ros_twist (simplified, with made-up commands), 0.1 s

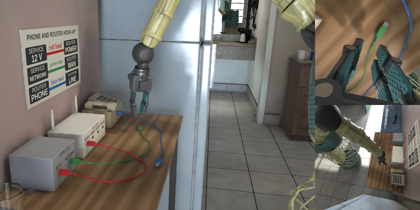R 692 -422 104, 7 -3 -100, -96 -27 -6, 27. Base. Camera 703 844 490, -7 -96 -28, -100 6 2

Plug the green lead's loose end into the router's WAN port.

twist: {linear: {x: -0.038, y: -0.080, z: -0.115}, angular: {x: 0.08, y: 0.18, z: -0.47}}
gripper: {position: 0.027}
cmd_vel: {linear: {x: 0.000, y: 0.000}, angular: {z: 0.00}}
